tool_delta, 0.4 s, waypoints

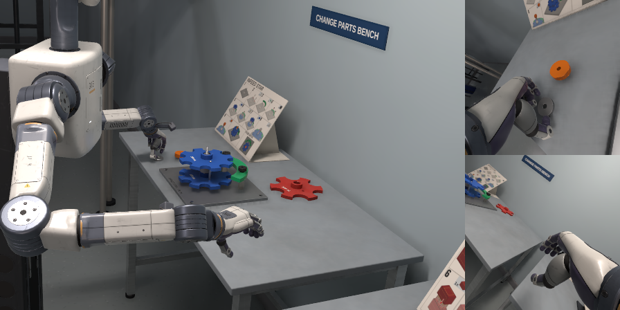R 71 674 1220, 33 86 38, 56 -50 65, 56, tips 15 11 125, 21 82 126, 4 82 125, -12 83 122, -27 85 109. L -230 874 2235, 0 100 0, -28 0 -96, 31, tips 16 -15 108, 16 -79 108, 6 -44 74, -10 -40 66, -21 -39 60. Base. Camera 887, 3 35 94, 100 -8 0

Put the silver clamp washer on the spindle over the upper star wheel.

R500500500t500500500i500500500r500500500l500500499 L500500517500500500501t500500500i500499500m500499500r500500500l500500501 B500500500
